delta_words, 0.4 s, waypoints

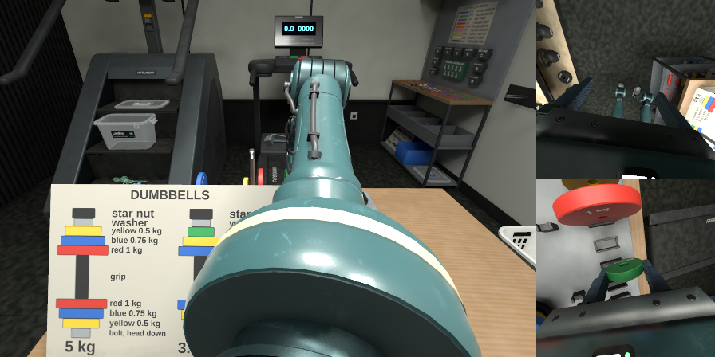R 68 408 757, -13 94 32, -4 -32 95, 57. L -547 178 -130, 0 100 0, 26 0 97, 110. Base. Head -75 28. Camera 495, 0 48 88, 100 0 0

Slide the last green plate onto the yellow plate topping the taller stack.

R left 50 up 81 away 50 tipaway 20 ccw 17 tipleft 6 close 10 L right 0
